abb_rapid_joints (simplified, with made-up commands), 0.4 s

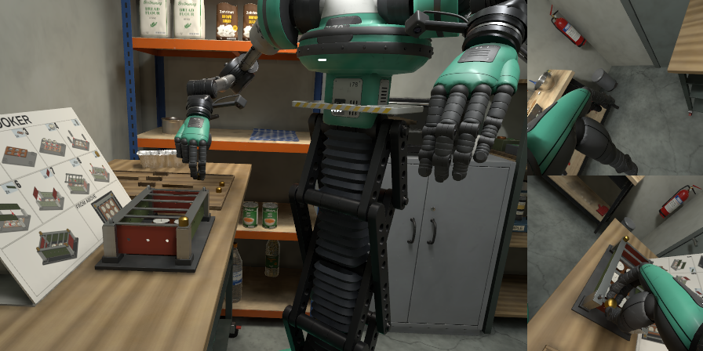R joints -29 54 -3 130 48 -49 -10, 311 -220 983, 2 -1 -100, 76 65 0, 9, tips 15 34 124, 23 59 125, 6 58 125, -10 43 56, -22 42 51. L joints -13 48 15 130 42 -79 20, 393 337 1114, 0 1 -100, -100 1 0, 96, tips 15 12 123, 21 -106 124, 4 -106 125, -13 -107 122, -28 -104 102. Torso joints 463. Base. Camera 852 445 1191, -74 -63 -24, -66 75 3
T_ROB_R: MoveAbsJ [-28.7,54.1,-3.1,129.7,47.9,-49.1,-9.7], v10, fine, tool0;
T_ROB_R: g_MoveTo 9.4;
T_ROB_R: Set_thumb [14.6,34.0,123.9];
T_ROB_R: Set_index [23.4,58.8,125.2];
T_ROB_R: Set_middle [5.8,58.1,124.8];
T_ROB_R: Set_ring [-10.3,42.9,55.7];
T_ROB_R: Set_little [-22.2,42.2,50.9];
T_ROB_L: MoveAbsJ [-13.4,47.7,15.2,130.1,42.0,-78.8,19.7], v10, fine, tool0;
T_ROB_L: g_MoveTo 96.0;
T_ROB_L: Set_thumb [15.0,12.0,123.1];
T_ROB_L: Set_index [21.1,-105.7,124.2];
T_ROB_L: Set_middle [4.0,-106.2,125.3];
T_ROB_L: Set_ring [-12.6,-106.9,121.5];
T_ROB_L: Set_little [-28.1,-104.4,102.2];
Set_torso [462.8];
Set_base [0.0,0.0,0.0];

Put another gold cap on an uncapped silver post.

T_ROB_R: MoveAbsJ [-24.7,52.8,-8.0,128.6,47.0,-49.4,-11.0], v50, fine, tool0;
T_ROB_R: g_MoveTo 0.0;
T_ROB_R: Set_thumb [16.6,48.7,118.9];
T_ROB_R: Set_index [21.5,48.7,121.3];
T_ROB_R: Set_middle [5.6,51.5,121.9];
T_ROB_R: Set_ring [-10.6,42.3,56.2];
T_ROB_R: Set_little [-21.8,42.2,51.1];
T_ROB_L: MoveAbsJ [-13.4,47.7,15.2,130.1,42.1,-78.8,19.7], v10, fine, tool0;
Set_base [-0.2,-0.1,0.0];
